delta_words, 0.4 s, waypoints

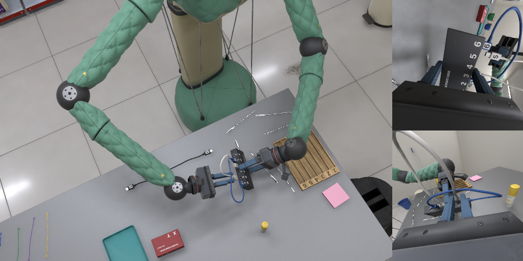R 28 1540 504, 95 19 23, 24 0 -97, 15. L 92 1616 565, -88 43 -22, -41 -90 -11, 70. Camera 1692, -6 91 41, 100 6 0

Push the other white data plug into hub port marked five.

R right 9 down 3 away 3 tipaway 0 close 15 L left 1 up 1 away 1 tipaway 0 close 10
